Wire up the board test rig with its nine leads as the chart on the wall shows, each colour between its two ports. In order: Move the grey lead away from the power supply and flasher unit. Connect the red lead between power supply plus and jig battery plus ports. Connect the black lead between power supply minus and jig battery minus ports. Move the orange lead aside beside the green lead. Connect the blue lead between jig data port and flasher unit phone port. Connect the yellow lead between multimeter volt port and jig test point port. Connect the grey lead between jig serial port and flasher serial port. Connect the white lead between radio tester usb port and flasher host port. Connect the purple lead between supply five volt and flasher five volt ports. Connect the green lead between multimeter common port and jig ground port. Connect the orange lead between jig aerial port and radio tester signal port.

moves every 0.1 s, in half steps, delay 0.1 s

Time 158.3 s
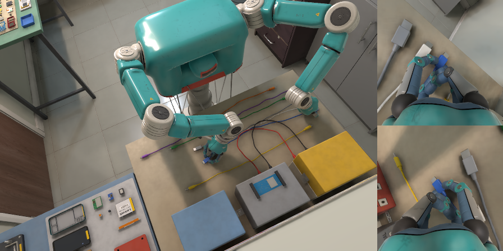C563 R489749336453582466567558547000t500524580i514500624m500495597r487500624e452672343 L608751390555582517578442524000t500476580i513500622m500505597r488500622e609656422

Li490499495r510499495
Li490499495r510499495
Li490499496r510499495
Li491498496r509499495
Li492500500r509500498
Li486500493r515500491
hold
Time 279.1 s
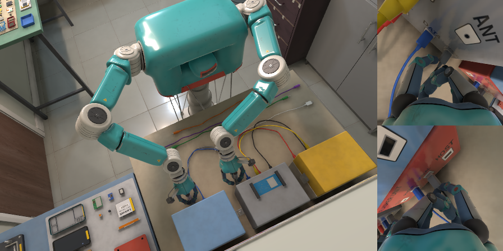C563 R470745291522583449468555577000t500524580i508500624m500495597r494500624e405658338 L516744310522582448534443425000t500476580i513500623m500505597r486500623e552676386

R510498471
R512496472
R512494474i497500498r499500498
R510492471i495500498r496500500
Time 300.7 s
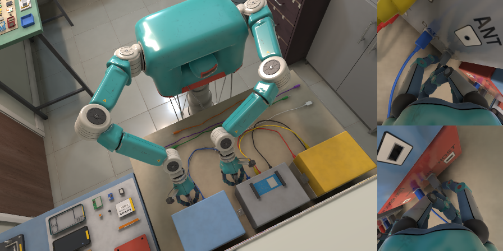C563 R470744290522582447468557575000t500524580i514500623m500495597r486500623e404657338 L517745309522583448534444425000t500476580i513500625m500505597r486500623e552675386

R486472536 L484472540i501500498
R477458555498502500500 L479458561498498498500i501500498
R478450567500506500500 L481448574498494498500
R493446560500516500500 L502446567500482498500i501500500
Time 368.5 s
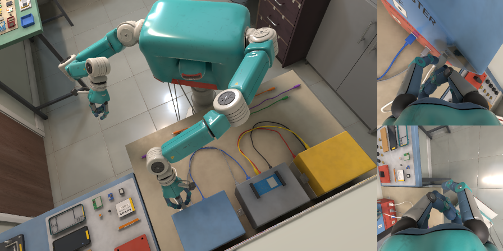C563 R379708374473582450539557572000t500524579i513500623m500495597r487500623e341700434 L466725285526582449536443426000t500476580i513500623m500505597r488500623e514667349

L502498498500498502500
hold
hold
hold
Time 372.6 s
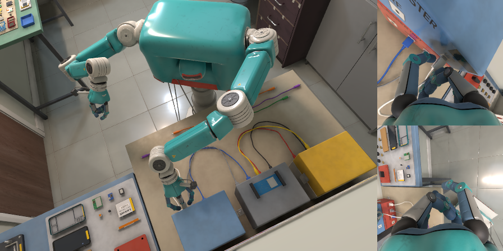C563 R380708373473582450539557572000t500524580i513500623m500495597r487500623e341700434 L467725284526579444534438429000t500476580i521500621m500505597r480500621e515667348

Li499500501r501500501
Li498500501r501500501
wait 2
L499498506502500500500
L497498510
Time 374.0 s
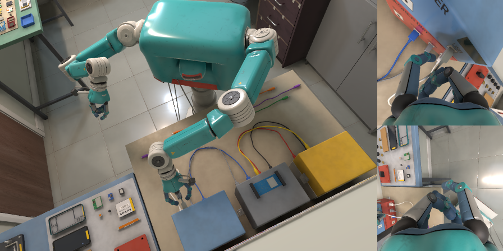C563 R380708373473582450539557572000t500524580i513500623m500495597r487500623e341700434 L465726289523582447533442425000t500476580i520500623m500505597r480500623e516665348

L500498500
hold
L500500500
hold
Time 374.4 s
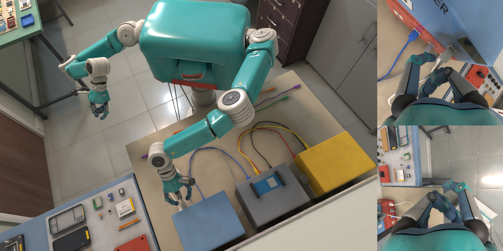C563 R380708373473582450539557572000t500524580i513500623m500495597r487500623e341700434 L465726289523582447533443425000t500476580i520500623m500505597r480500623e516665348

hold
hold
Li493500500r508500500
hold
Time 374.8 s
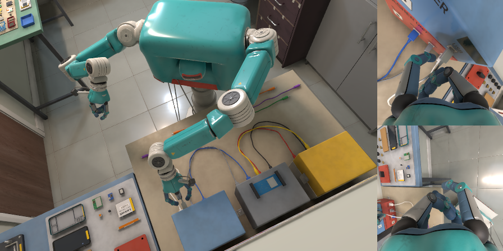C563 R380708373473582450539557572000t500524580i513500623m500495597r487500623e341700434 L465727289523582447533443425000t500476580i520500623m500505597r480500623e516665348

Li493500500
Li493500500r507500500
L502496502i493500500r507500500
hold
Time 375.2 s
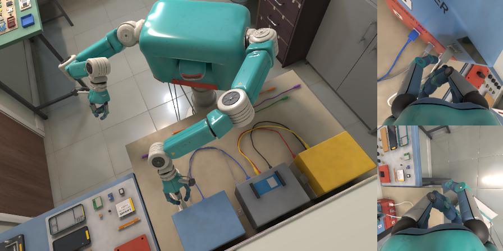C563 R380708373473582450539557572000t500524580i513500623m500495597r487500623e341700434 L465727289523582447533443425000t500476579i513500624m500505597r487500623e516665348

Li496500499
Li497500499
Li495500498r504500498
Li493500497r505500497
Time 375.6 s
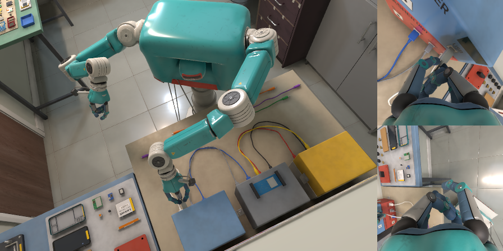C563 R380708373473582450539557572000t500524579i513500623m500495597r487500623e341700434 L465727289523582447533443425000t500476580i509500624m500505597r492500624e516665348

Li491500496r507500496
Li490500495r508500496
Li490500495r509500495
Li490500494r510500494
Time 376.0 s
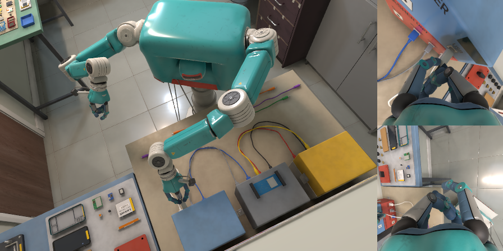C563 R380708373473582450539557572000t500524580i513500623m500495597r487500623e341700434 L465727289523582447533443425000t500476580i507500624m500505597r492500624e516665348

L500494500
L502492498
L505492493
L506494489
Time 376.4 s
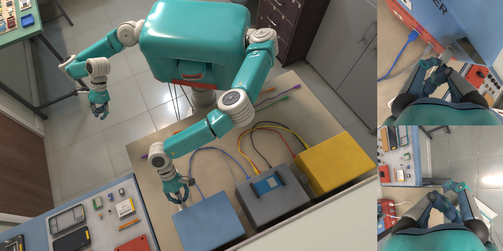C563 R380708373473582450539557572000t500524580i513500623m500495597r487500623e341700434 L465726289523582448533443425000t500476580i507500623m500505597r492500623e516665348

L508496487i499500500r502500500
L508496485r503500500
hold
Lr506500499
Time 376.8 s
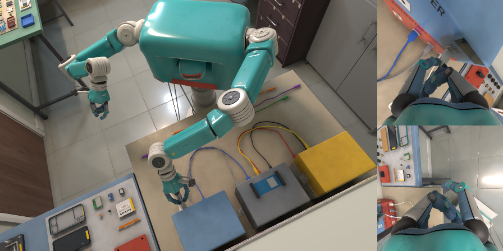C563 R379708374473582449539557572000t500524580i513500623m500495597r487500623e341700434 L465726288523582448533443424000t500476580i507500623m500505597r491500624e516665348

Li498500500r507500498
Li497500500r508500496
L510496487
hold
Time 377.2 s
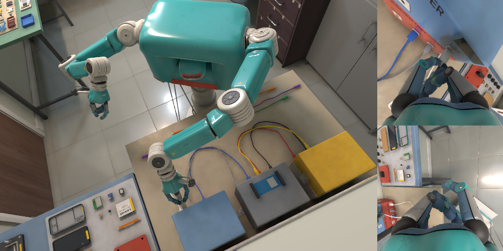C563 R379708374473582449539557572000t500524580i513500623m500495597r487500623e341700434 L465726288523582448533443424000t500476579i508500624m500505597r493500625e516665348

L512498486
L515500484
L513500482
L511500479
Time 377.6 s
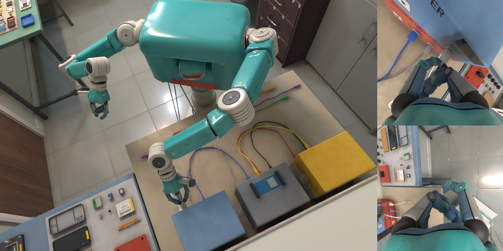C563 R379708374473582449539557572000t500524579i513500623m500495597r487500623e341700434 L465726288523582448533443424000t500476580i508500624m500505597r492500624e516665348

L504500484i498500498r501500498
Li497500497
L508496487r500500498
Li493500496r501500498
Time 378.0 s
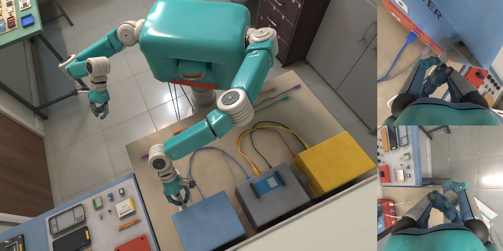C563 R380708374473582449539557572000t500524580i513500623m500495597r487500623e341700434 L466726287523582448533443425000t500476580i509500624m500505597r493500623e515666348

Li491500496
Li489500496r503500500
hold
hold
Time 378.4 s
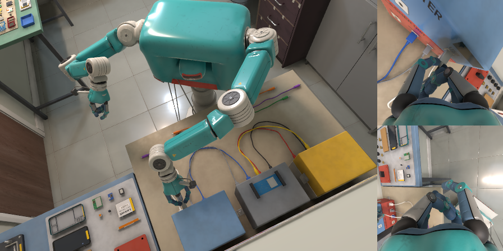C563 R380708374473582449539557572000t500524580i513500623m500495597r487500623e341700434 L466726287523582448533443425000t500476580i508500623m500505597r492500622e516666348

L505496491
L503496494
L502496498
L500498502
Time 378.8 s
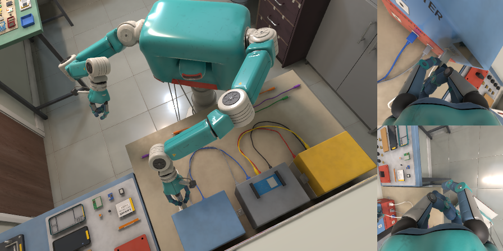C563 R380708374473582450539557572000t500524580i513500623m500495597r487500623e341700434 L466726287523582448533443425000t500476580i508500624m500505597r492500624e516666348

hold
Li499500499r503500499
Li498500498r504500497
Lr506500497
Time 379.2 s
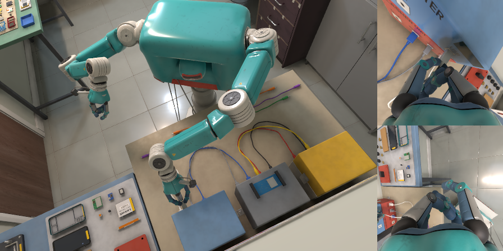C563 R380708373473582450539557572000t500524580i513500623m500495597r487500623e341700434 L466726288523582448533443425000t500476579i508500624m500505597r492500624e516665348

Li496500497r507500496
Li502500499r497500499
Li505500499r493500500
Li507500500
Li507500501r492500501
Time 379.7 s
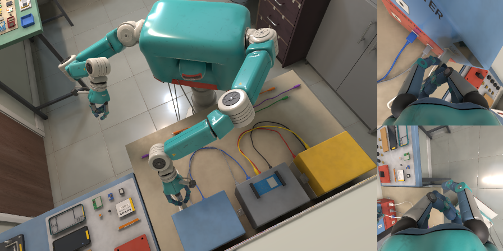C563 R380708373473582450539557572000t500524580i513500623m500495597r487500623e341700434 L466726287523582447533443425000t500476580i510500623m500505597r491500623e516665348

Li502500501r497500500
Li499500500r500500501
Lr502500500
hold
hold
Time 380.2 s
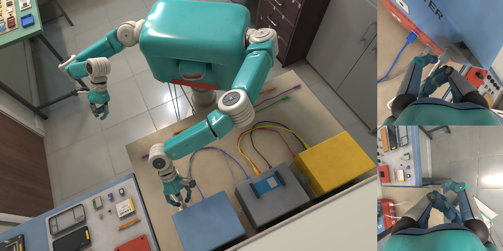C563 R380708373473582450539557572000t500524580i513500623m500495597r487500623e341700434 L466726287523582447533443425000t500476579i514500623m500505597r485500624e516665348

hold
hold
L493482521
L483468544
L480456566
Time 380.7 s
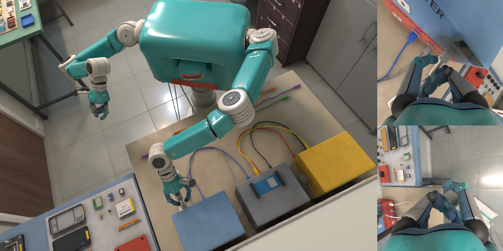C563 R380708373473582450539557572000t500524580i513500623m500495597r487500623e341700434 L465725289523582447533443425000t500476580i514500623m500505597r487500623e516664348

L486452579e511452508
L514454583500502500500e532444501
L546464584500504500500e560446493
L565472581500506500500e570450492
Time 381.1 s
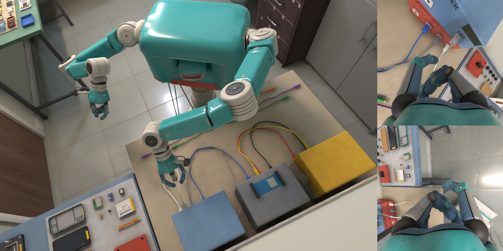C563 R379708373473582450539557572000t500524580i513500623m500495597r487500623e341701434 L463716305523582447532442425000t500476579i514500623m500505597r487500623e520654349

L569476579e569454498
L569476579502504498500
L565476577502506498500
L559478566500504500500
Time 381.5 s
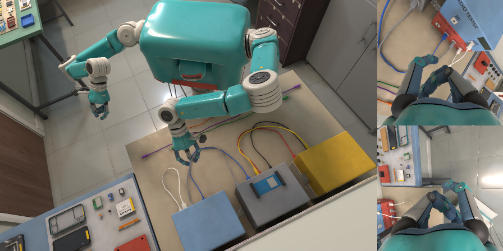C563 R380708373473582450539557572000t500524579i513500623m500495597r487500623e341701434 L477710323520582446529442424000t500476580i514500623m500505597r487500623e535644348

L548484554500502500500
L534488540502502498500
L522490528
L512494514500500500500
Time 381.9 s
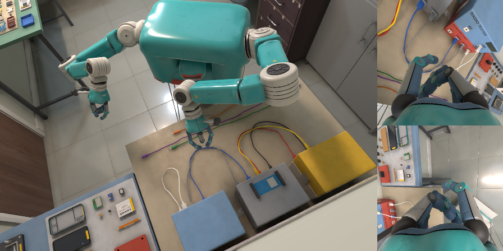C563 R380708373473582450539557572000t500524580i513500623m500495597r487500623e341701434 L488707335519582446527442423000t500476580i514500623m500505597r487500623e544639349

hold
hold
hold
hold
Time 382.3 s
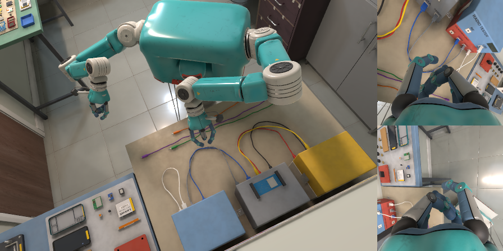C563 R380708373473582450539557572000t500524580i513500623m500495597r487500623e341701434 L489706337519582446527442423000t500476580i514500623m500505597r487500623e545638350

B500500506
B500500518
B500500532
R502496500 B500501544
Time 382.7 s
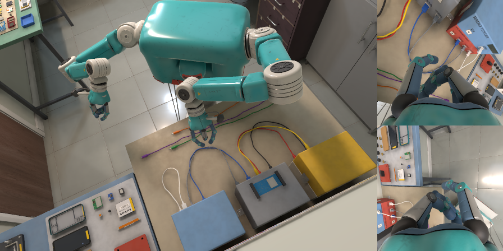C563 R380708372473582449539557572000t500524580i513500623m500495597r487500623e341701431 L490707337519582446528443423000t500476580i514500623m500505597r487500623e547638351

R502498498 L502498500 B500502553
L502498498 B500503562
R502498500 B500505568
R502496500 B500507571
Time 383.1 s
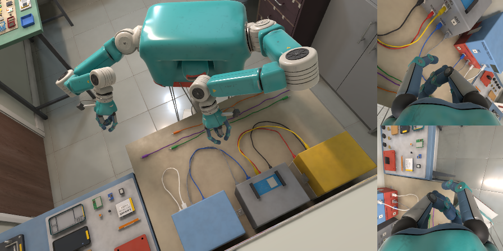C563 R393708356482582446526557578000t500524580i513500623m500495597r487500623e344701409 L507707340528582450540443429000t500476579i514500623m500505597r487500623e560639362

B500510573
L502498500 B500512573
B500515566
B498517559
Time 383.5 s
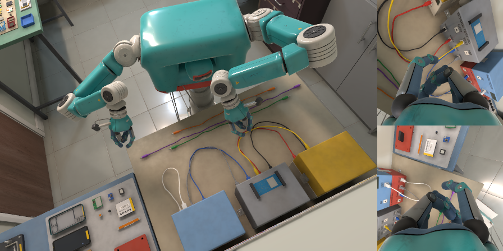C563 R414708337495582443508557582000t500524579i513500623m500495597r487500623e354701377 L529706347539582457555443440000t500476580i514500623m500505597r487500623e575638381

L498498502 B497520550
B497522546
B497524539
R500498500 B496525528
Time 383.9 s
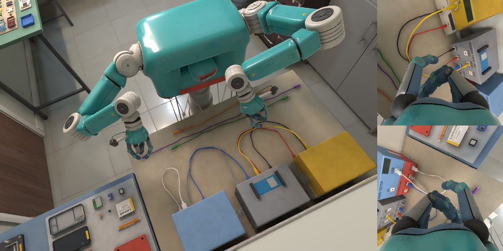C563 R432708326505582443494557582000t500524580i513500623m500495597r487500623e367701355 L544706355545582465565442450000t500476580i514500623m500505597r487500623e584638397

B496527515
R495496505 L495494503
hold
hold
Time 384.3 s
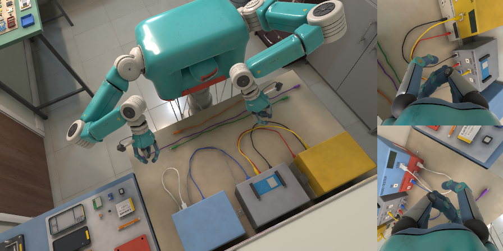C563 R437708323507582443490557581000t500524580i513500623m500495597r487500623e370700349 L547706358547582467567443453000t500476580i514500623m500505597r487500623e585638401

hold
hold
hold
hold
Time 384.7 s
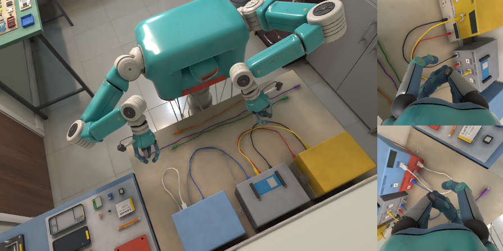C563 R438708323508582443489557581000t500524580i513500623m500495597r487500623e371700349 L548706358547582467567443453000t500476580i514500623m500505597r487500623e585638402

hold
R500498502
hold
R500506502500504500500 L503500507500496500500 B500500500
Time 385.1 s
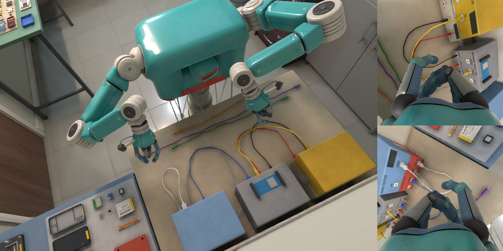C563 R438708323508582443489557581000t500524580i513500623m500495597r487500623e371700349 L548706359547582467567443453000t500476579i514500623m500505597r487500623e585638402

R500526502500512500500 L509506518500490500500
R502550500500520500500e501516504 L520516529500480500500
R503572505500528500500e501520504 L524522540500472500500
R500584510500534500500e506524503 L529524547500468500500
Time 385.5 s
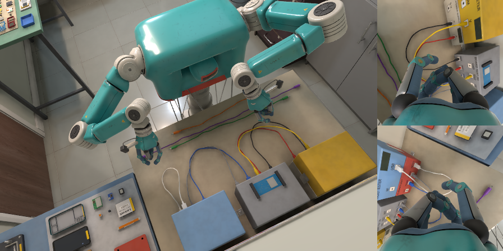C563 R438714323503582443496557582000t500524579i513500623m500495597r487500623e371703349 L550709362550582471571443459000t500476580i514500623m500505597r487500623e586639402

R501588508500536500500e512524500 L533526548500466500500
R500582510500534500500e513514496 L533524549500466500500
R500574516500534498500e514500490 L536518556500466500500
R496554528500534498500e517476478 L541514563500466500500
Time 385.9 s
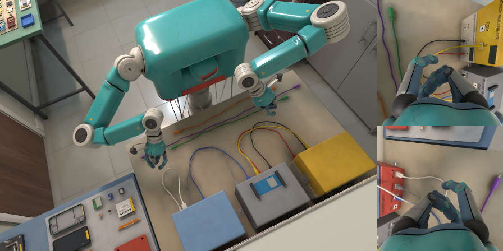C563 R438734325487582444518557580000t500524580i513500623m500495597r487500623e374707349 L557715373555582485579443478000t500476580i514500623m500505597r487500623e590642404

R491528543500534500500e524444463 L545512565500466500500
R488510551500534500500e531424456 L547510566502468500500
R485504548502536498500e534428463 L547508566500468500500
R484502542502538498500e534448473 L546508568500466500500
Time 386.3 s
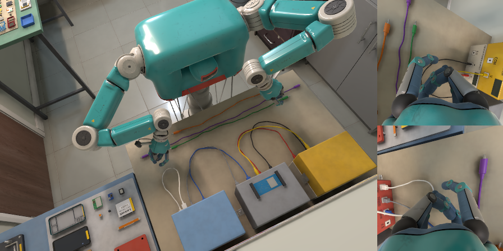C563 R435742333473582449538558572000t500524580i513500623m500495597r487500623e379696342 L567718387557582499582443499000t500476580i514500623m500505597r487500623e598643410

R487500532502538500500e534466479 L544508567500466500500
R492498525500536500500e529476482 L545518565500468500500
R492498523500536500500e526480486 L543536563502472498500
R495498519502532500500e522484489 L537544552502478498500e524520526
